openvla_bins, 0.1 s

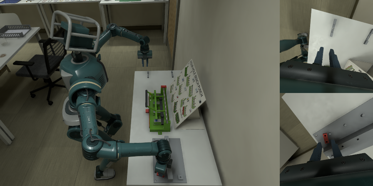R 111 398 969, 4 74 67, 33 -64 69, 31. L 43 -225 1522, 4 74 67, 100 -1 -5, 20. Base. Camera 1007, -4 -74 -67

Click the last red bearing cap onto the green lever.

129 134 134 128 128 128 71 128 128 128 128 128 128 46 128 128 128
